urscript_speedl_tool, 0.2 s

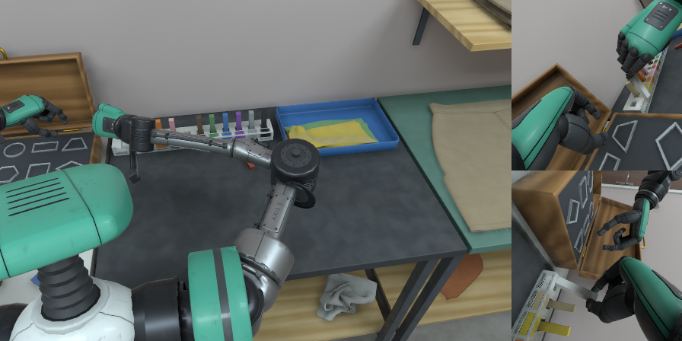R -350 667 813, -5 54 84, -99 -14 3, 3, tips 16 33 124, 16 57 126, 7 45 66, -10 42 59, -22 41 53. L -498 666 801, 29 88 37, -55 47 -69, 12, tips 15 -28 125, 16 -67 126, 6 -43 74, -10 -40 66, -22 -39 59. Base. Camera 1593, 1 72 70, 100 -1 0

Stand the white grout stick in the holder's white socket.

speedl(in_tool([-0.008, 0.071, 0.040, -0.17, -0.28, -0.40]), a=5) # right
rq_move(255) # right
set_thumb([0.000, 0.000, 0.000]) # right
set_index([-0.001, -0.006, -0.002]) # right
set_middle([0.000, -0.001, -0.007]) # right
set_ring([0.000, 0.001, -0.005]) # right
set_little([0.000, 0.000, 0.000]) # right
speedl(in_tool([0.000, 0.000, 0.000, 0.00, 0.00, 0.00]), a=5) # left
rq_move(223) # left
set_thumb([0.000, 0.000, 0.000]) # left
set_index([0.000, 0.000, 0.000]) # left
set_middle([0.000, 0.000, 0.000]) # left
set_ring([0.000, 0.000, 0.000]) # left
set_little([0.000, 0.000, 0.000]) # left
set_base([0.000, 0.000, 0.00])
